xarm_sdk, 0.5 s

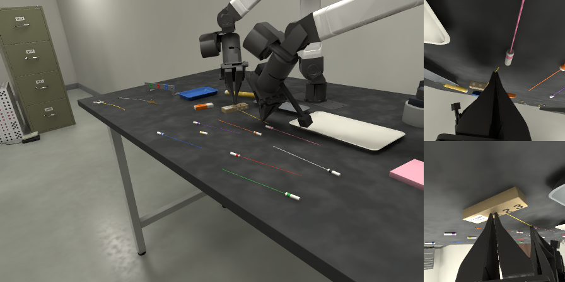R 304 -396 877, 28 52 -81, -88 48 0, 3. L 314 -239 869, -6 -67 -74, 100 -5 -4, 0. Camera 767 356 1142, -40 -82 -41, -88 47 -8
right.set_servo_cartesian([304.3, -396.1, 877.3, 179.9, 36.0, -118.8])
right.set_gripper_position(32)
left.set_servo_cartesian([313.6, -239.2, 869.0, -177.3, 41.8, 89.2])
left.set_gripper_position(0)

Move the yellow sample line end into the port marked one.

right.set_servo_cartesian([304.3, -396.0, 877.4, 179.8, 35.9, -118.9])
left.set_servo_cartesian([315.0, -247.3, 865.5, -178.1, 44.3, 88.0])
